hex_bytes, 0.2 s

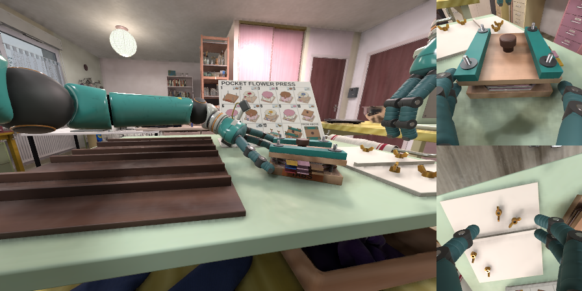R 367 31 253, 0 100 0, -100 0 5, 79, tips 0 -52 146, 12 43 147, -12 44 147. L 133 99 336, 82 43 -39, -46 7 -89, 126, tips 0 79 143, 12 -77 144, -12 -77 144. Base. Camera 926, 0 23 97, 100 0 0

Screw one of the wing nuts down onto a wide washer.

7F370C9397F280286F84D8008497FF80079E7FF8007A97FF8097F288980080080000D800800800800800800800800800800800800
